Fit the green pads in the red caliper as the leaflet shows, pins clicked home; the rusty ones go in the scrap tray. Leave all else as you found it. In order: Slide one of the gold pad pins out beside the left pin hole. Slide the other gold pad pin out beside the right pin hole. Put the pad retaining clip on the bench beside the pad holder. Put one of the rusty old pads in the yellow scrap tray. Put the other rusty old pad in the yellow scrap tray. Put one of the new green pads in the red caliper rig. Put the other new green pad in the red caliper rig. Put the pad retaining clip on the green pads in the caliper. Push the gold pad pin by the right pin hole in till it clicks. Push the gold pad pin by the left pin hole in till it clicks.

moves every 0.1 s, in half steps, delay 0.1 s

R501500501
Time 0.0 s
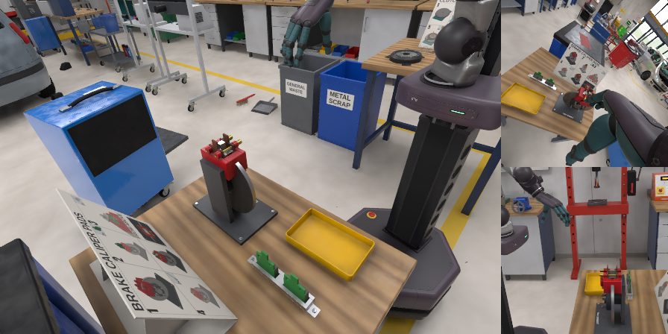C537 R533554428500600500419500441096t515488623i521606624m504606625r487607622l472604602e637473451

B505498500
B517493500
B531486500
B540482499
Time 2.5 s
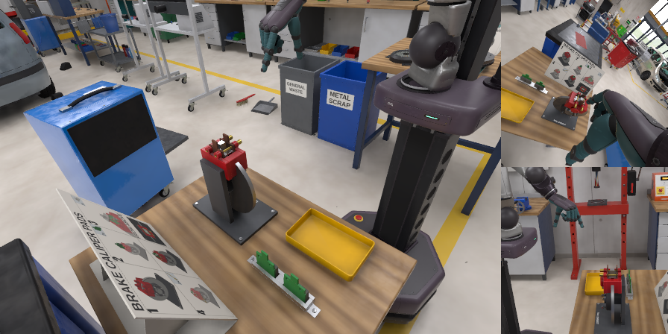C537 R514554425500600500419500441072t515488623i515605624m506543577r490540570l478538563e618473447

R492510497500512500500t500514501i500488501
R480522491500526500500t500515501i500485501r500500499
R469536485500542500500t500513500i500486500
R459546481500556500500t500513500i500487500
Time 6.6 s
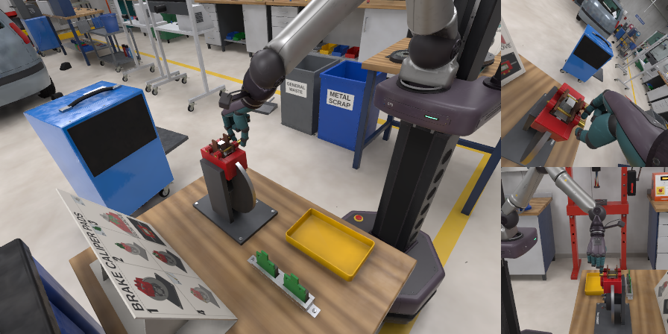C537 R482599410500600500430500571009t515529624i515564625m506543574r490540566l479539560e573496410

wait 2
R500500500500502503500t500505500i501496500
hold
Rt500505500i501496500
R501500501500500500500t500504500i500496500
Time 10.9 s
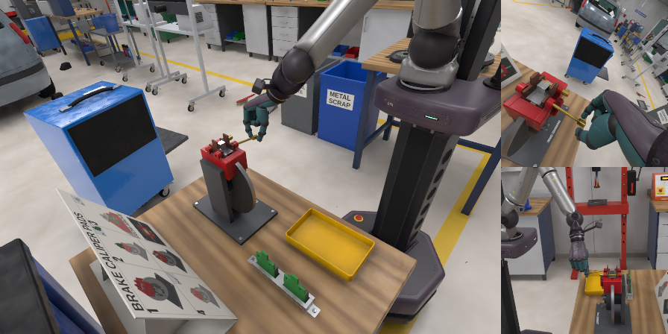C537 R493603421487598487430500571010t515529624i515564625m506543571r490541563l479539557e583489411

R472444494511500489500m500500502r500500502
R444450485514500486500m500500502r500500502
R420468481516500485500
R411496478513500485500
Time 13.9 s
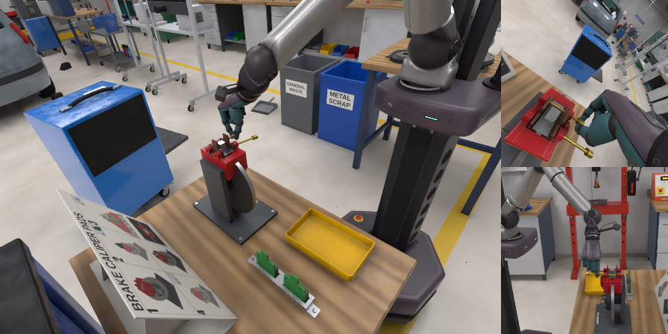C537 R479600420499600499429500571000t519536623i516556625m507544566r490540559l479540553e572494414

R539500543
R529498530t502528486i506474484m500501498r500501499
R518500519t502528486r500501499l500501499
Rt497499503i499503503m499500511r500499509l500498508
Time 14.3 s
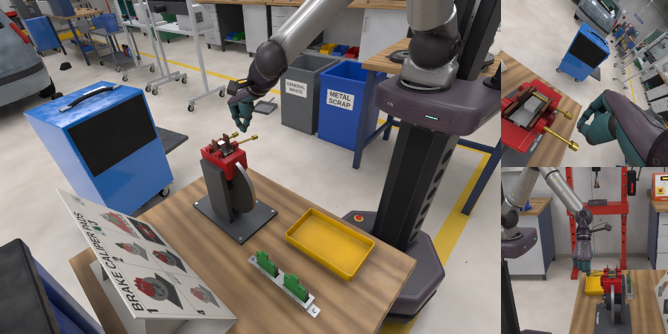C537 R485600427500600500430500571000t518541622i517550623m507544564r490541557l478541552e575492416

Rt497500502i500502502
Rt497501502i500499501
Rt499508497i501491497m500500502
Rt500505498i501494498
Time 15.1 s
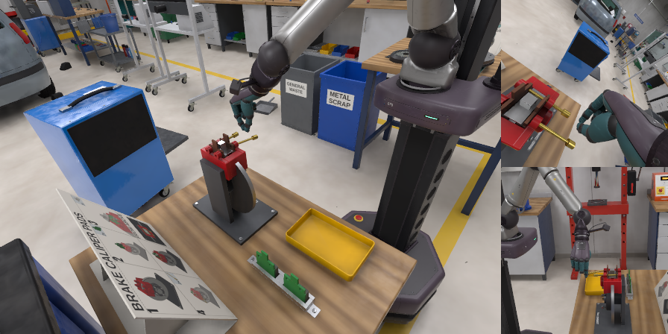C537 R486600428500600500430500571000t516538624i516555625m506543574r490540566l478539559e576491416

hold
Ri500502500
hold
R496500496
R487500487499500501500
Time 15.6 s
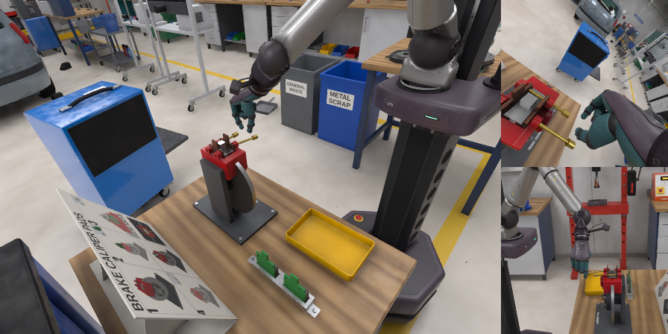C537 R486600428500600500430500571009t515529624i515564625m506544574r490540566l478539559e576491416

R478500477
R469500471499498501500
R468500470499498501500
R471500470
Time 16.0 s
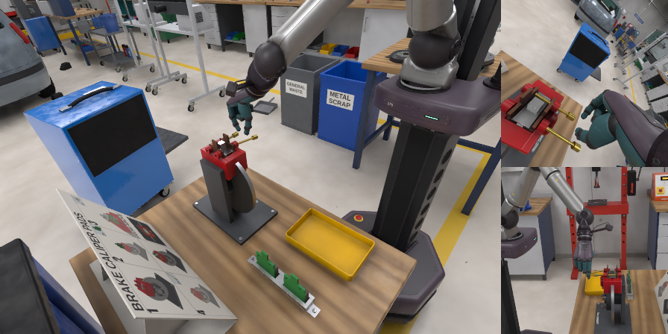C537 R483600425500600500430500571010t515529624i515564625m506544574r490540566l478539559e574493415

R479500479
R487498487499500501500
hold
R500498500
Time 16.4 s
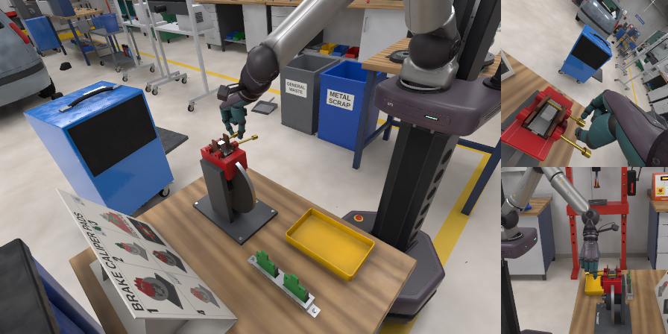C537 R479600421499600499429500571010t515529624i515564625m506544574r490540566l478539559e571495414

hold
hold
Rt500505500i500496500
hold
Ri500495500
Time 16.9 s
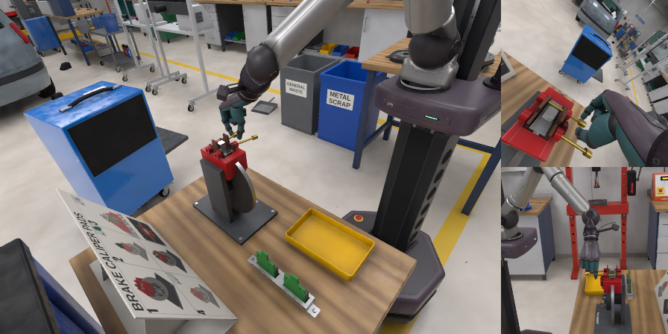C537 R479600421499600499429500571007t515531624i515562625m506543574r490540566l478539559e571495414

Rt500504500i501495500
Rt500499500i501495500
Rt500502499i500497499
Rt501516494i502484493m500500498r500500498l501501498
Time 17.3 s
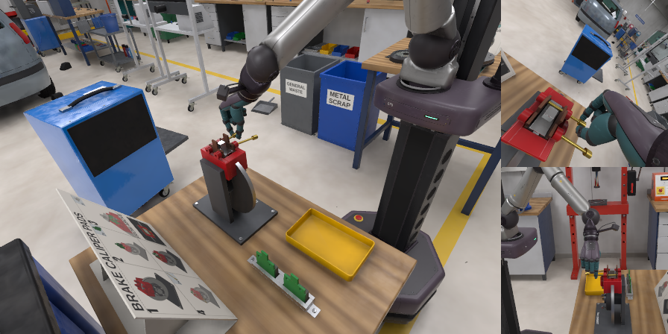C537 R479600421499600499429500571003t515533625i516558626m506543574r490540566l478539559e572495414

Rt503530487i505474486m500500497r500500497
R504498504t505535483i507469483m500500497l501501497
R511498511m500500497r500500497
R520498520501500499500m500500497r500500497l500500498
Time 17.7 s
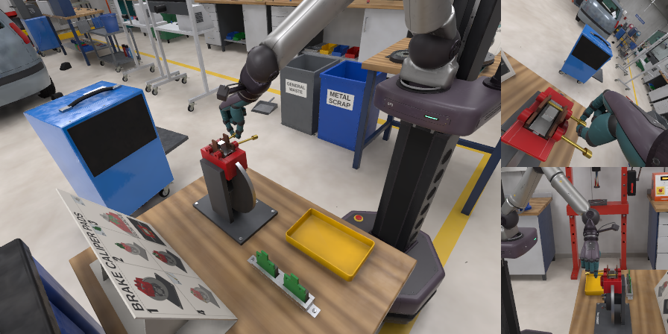C537 R479600421499600499429500571000t515535624i516556625m506544571r490541563l479540557e571495414

R531498531m500500497r500500497l500500498
R539498540503502497500t503533484m500500497r500500497l500500498
R543498544
R538498539t500533484i507469483m500500497r500501497l500501498
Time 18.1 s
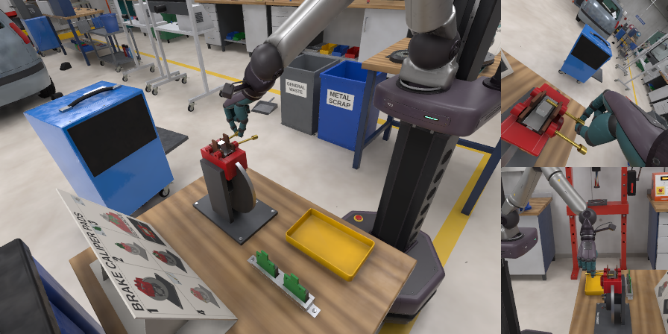C537 R482600423499600499429500570000t519536624i516556625m506544567r490540560l479540554e574493415

R525500526
Rm500500497l500501498
Rr499501499
hold
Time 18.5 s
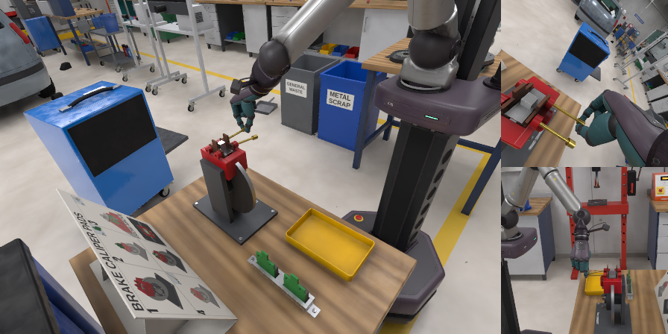C537 R486600428500600500430500571000t518536624i516557625m506544564r490541557l478541552e576491416

Rt500532484i507468482m500501499r499501499l500501499
R503498503
hold
hold
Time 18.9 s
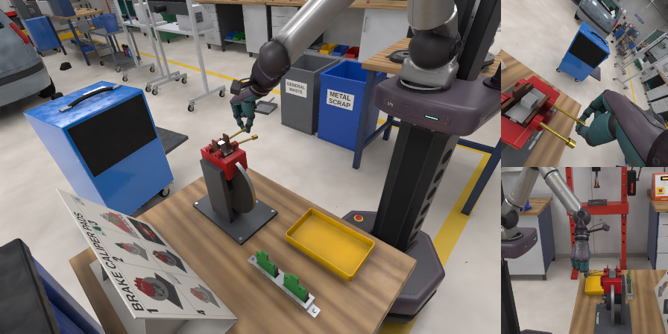C537 R486600428500600500430500571000t518536624i516557625m506545563r490542556l478542551e576491416

R503502503497500503500
R503506503493500507500
R504510504489500511500
R506514506483500517500
R506516506483500517500
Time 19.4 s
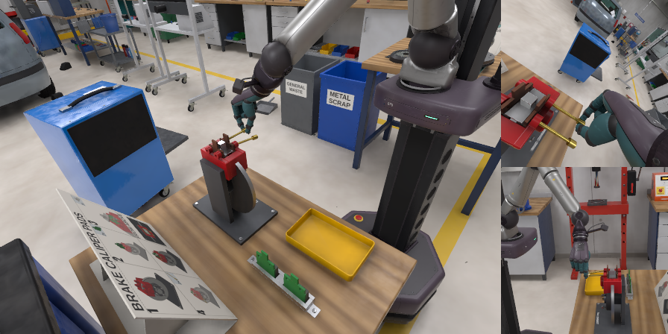C537 R487601428496600496430500571000t518536624i516557625m506545563r490542556l478542551e576491416

R504514507484500518500t499529487i506471484r500501500
R503510503489500514500t499514495i502486494
R503506503t500499500i500501500r500499500
Rt501498500i500502500r500499500
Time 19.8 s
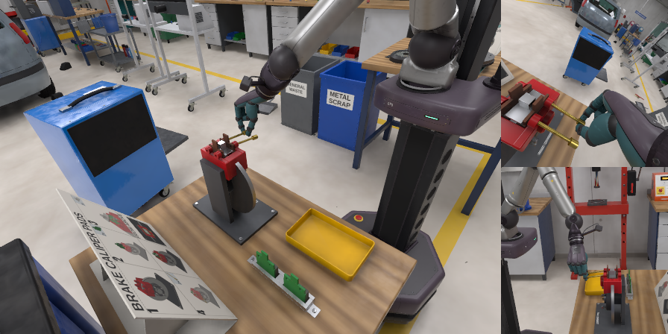C537 R487603428488599488430500571001t517535624i516557625m506545563r490543556l478542551e578491414

Rt500496500i499504500
Rt500496500
hold
Rt499498500i500502500m500498503r500500503l500499503
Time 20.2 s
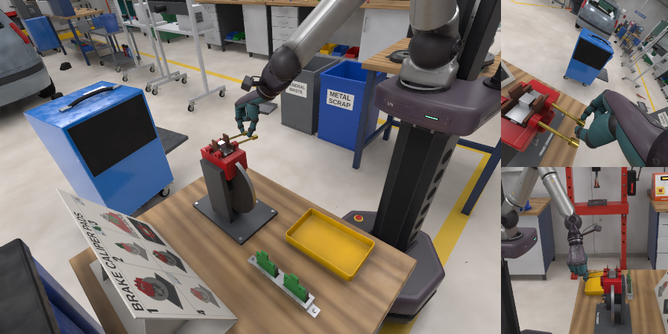C537 R487603428487598487430499571007t518531624i515562625m506545563r490542556l478542551e578491413

Rt499497500i500503500m500499504r500499504
R501488501500500497500t498497500i500504500m500499508r500497505l501498506
R500472500r500499506l500499503
R494444494506500494500m500501504l500500503
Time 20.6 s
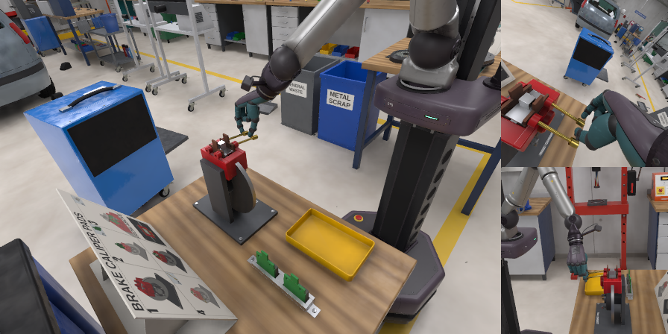C537 R487603428487598488430500571011t516528624i515565625m506543569r490540561l478540556e578491413

R489418486509500492500m500500502r500501503l500500502
R469414460511498489500m500500502r500500502
R449428430513498487500e480510505
R429456402514498486500m500500502l501500501e451538478
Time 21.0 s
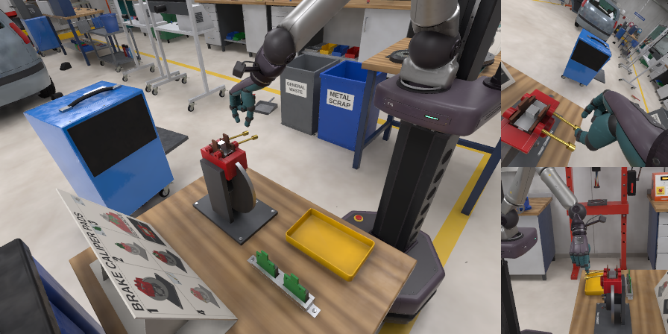C537 R484592425491599492430500571013t516527624i515566625m506543573r490540565l478540558e581487418

R421482387514500486500
R433512403511500489500
R454540430506500492500l500499501
R476554462
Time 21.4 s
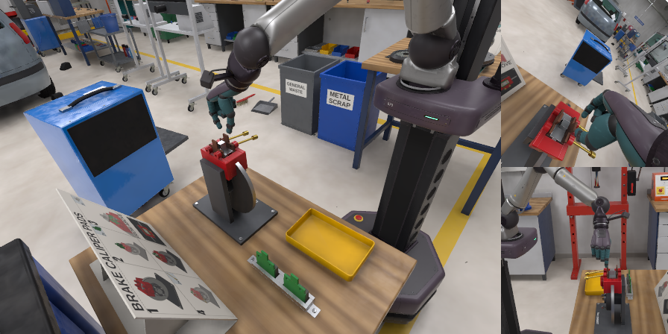C537 R473589409499600499429499571013t516527624i515566625m507543574r490540566l479540559e572495414

R490554484501500499500
R496540496
R500524500
hold
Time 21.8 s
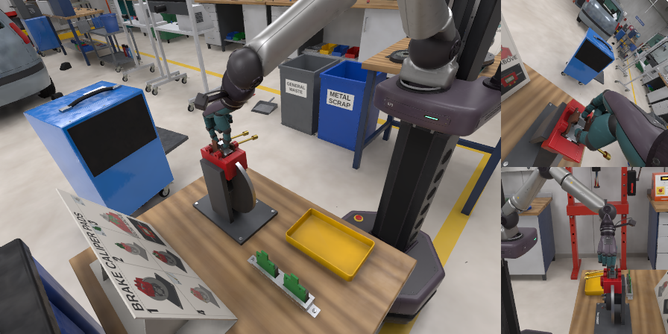C537 R471597406500600501429500571013t516527624i515566625m507543574r490540566l478539560e567501409

hold
hold
Rt500501500i500499500
Rt500503500i500496500
hold
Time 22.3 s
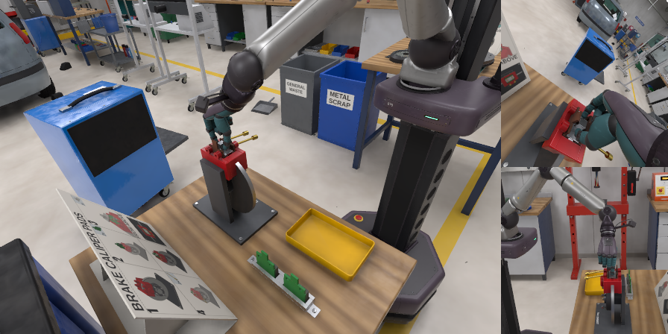C537 R471598406500600500429500571012t516528624i515566625m507543574r490540566l478539560e566502409

Rt499503500i500496500
Rt499503500i500496500
Ri500496500
Rt500503500i500496500
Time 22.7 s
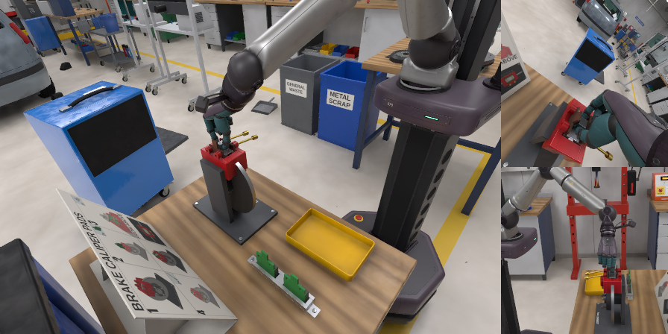C537 R471598406500600500429500571006t515531624i516561625m507543574r490540566l478539560e566502409

Rt501500500i500499500
Rt501504499i501495498m500500499r500500499l501500499
Rt501509498i502491497m500500497r500500497l501500497
Rt501511497i502490496
R501486501i501490497m500500497r500500497l501500497
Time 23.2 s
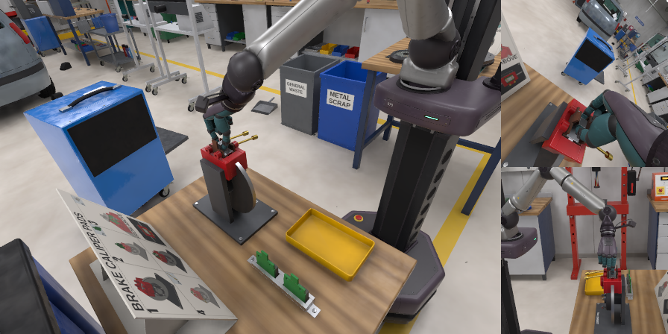C537 R471598406500600500429500571004t515532624i516559625m507544573r490540565l479539559e566502409

R501468501t500511497m500500497r500500497l501501497
R506446497m500500497
R513428487m500500497r500500497l500500498
R533434459t501510497m500500497r500501497l500500498
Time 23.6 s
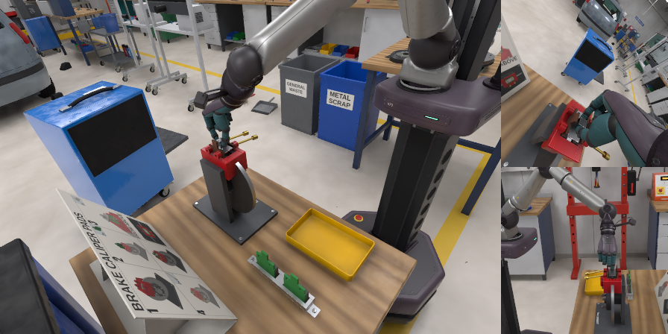C537 R471595406500600500429500571004t515533624i516559625m507544569r490540561l479540555e568500409

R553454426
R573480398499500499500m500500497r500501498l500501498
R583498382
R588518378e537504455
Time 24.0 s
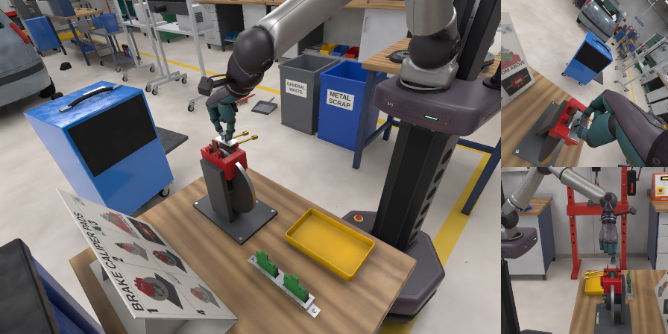C537 R477586396500600500429500571004t515533624i516559625m507544566r490541558l479540553e574497408

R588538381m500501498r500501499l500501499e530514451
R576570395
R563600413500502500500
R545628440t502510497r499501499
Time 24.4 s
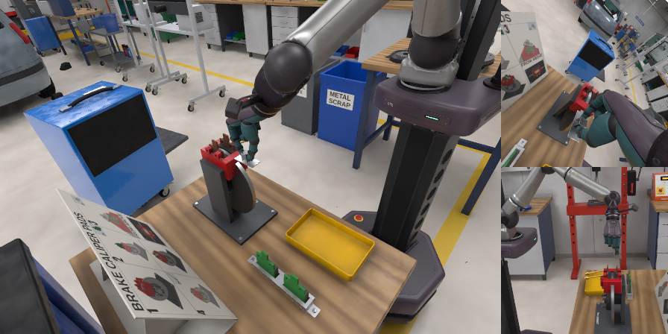C537 R490591378500600500429500571004t515533624i516559625m507545563r490541557l478541551e579498400

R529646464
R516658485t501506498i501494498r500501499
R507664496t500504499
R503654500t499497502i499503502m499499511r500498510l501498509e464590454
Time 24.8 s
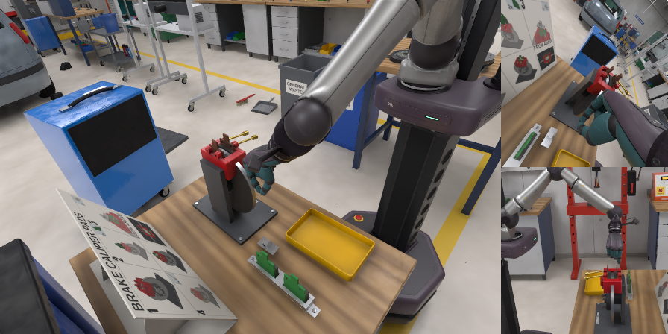C537 R496612369500600500430500571000t516540622i517552623m507545563r490542556l478541551e577508390

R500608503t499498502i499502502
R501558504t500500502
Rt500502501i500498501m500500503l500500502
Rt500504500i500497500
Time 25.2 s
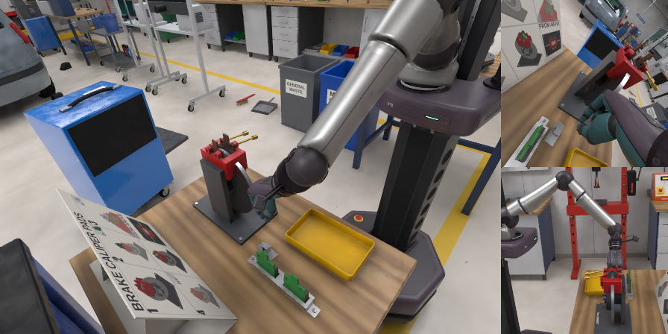C537 R496632369500600500430500571000t515538624i516554625m506544573r490540565l479539560e573520384

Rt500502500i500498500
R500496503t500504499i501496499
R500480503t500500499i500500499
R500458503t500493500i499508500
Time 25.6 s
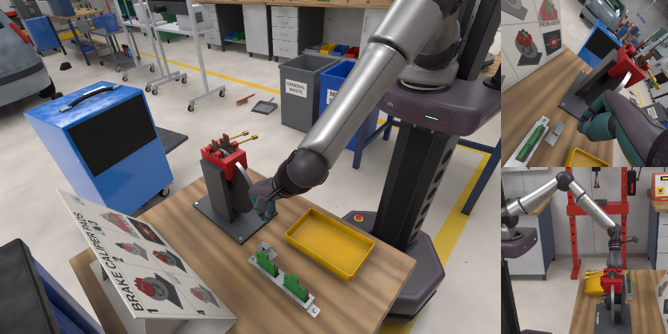C537 R496633369500600500430500571000t515540624i517552626m506543574r490540566l479539560e573520384

R500420506t500487500i499514500
R500382511t500488500i499514500
R500350523
R500332534
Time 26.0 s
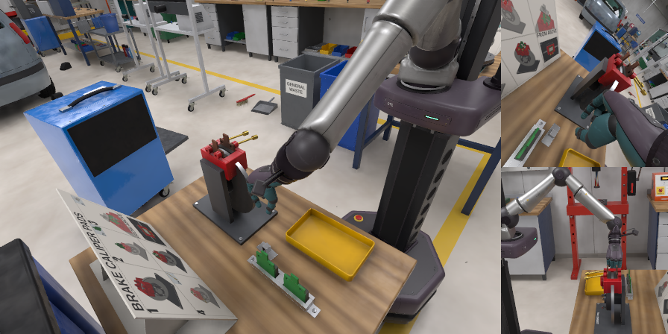C537 R496620370500600500430500571011t515528624i516565625m506543574r490540566l479539560e575514387

R494330551
R484336566
R462364593e510434579
R441398614e491454576
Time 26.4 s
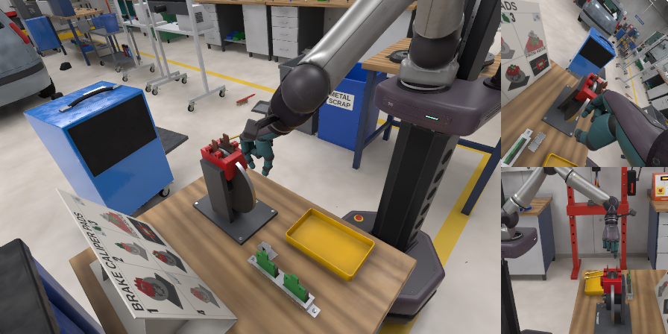C537 R495594377500600500430500571014t515527624i516567625m506543574r490540566l479539560e581499397

R421442633
R411476638
R414510629
R424534614
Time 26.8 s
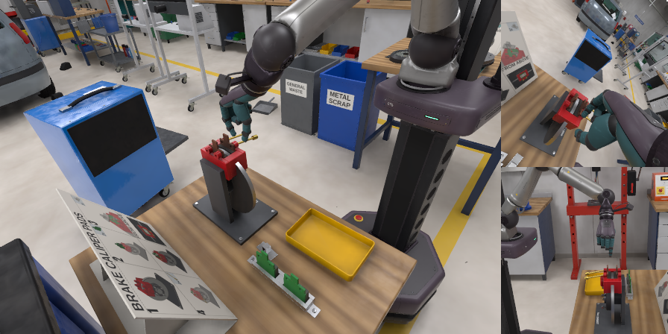C537 R483585396500600500430500571014t515527624i516567625m506543574r490540566l479539560e579493408

R447550580
R470554549
R488542520
hold
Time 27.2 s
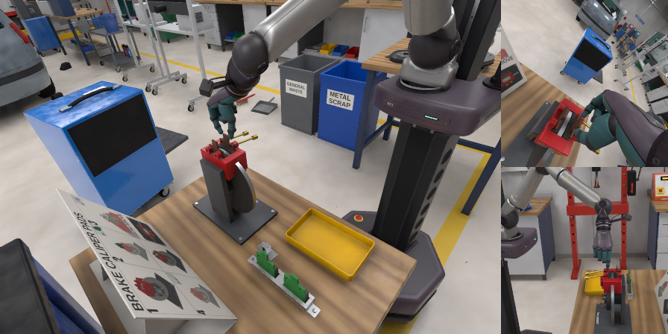C537 R474592409501600500430501571014t515527624i516567625m506543574r490540566l479539560e571497411

hold
R503502503
hold
hold
Rt500504500i500496500
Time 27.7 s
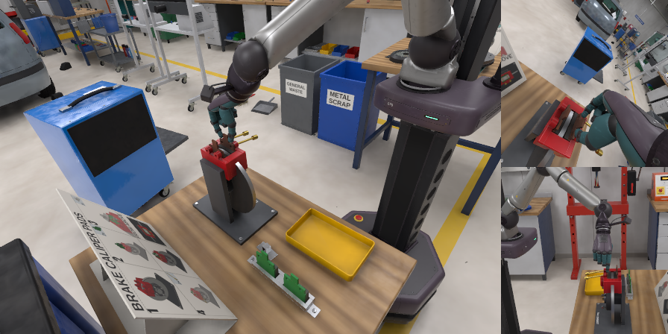C537 R474594409500600500430500571014t515527624i516567625m506543574r490540566l479539560e570498411

Ri500495500
Rt500504500
Rt500499500i500495500
Ri500495500
